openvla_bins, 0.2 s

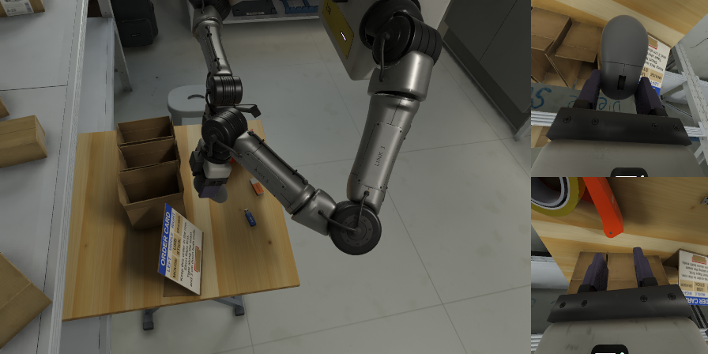R -138 -108 1110, -21 65 73, 52 71 -48, 42. L -144 13 915, -35 63 69, 32 77 -55, 54. Base. Camera 1079, 7 -60 -80

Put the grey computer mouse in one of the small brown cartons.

143 130 164 134 133 115 113 98 99 131 128 128 128 120 128 128 128
